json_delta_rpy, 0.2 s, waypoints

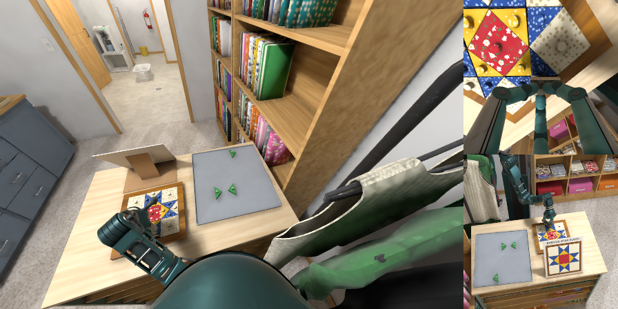R 320 332 907, 0 -1 -100, -87 -48 0, 9, tips 0 -13 151, 11 6 151, -11 6 151. Base. Camera 110 -1 1571, 69 -1 -72, -2 -100 0

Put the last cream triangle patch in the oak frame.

{"arm": {"position": {"x": -3.5, "y": 4.1, "z": -0.6}, "rotation": {"roll": 0.3, "pitch": 0.2, "yaw": 0.3}, "grip": 0.00, "thumb": {"thumb_x": 0.0, "thumb_y": 8.7, "thumb_z": -4.2}, "index": {"index_x": -13.0, "index_y": -7.4, "index_z": -8.0}, "middle": {"middle_x": 12.9, "middle_y": -6.9, "middle_z": -7.1}}, "base": {"forward": 0.1, "left": 0.0, "turn_left": 0.0}}
